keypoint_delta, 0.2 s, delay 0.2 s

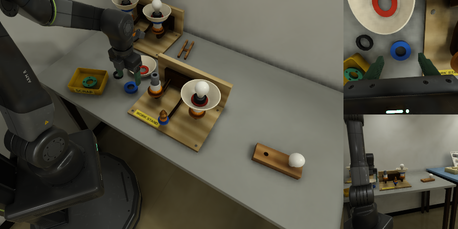R -150 594 576, 0 100 0, 85 0 -53, 75. Camera 661, 2 83 56, 100 -2 0

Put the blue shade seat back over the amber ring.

R500504500500501500500501500
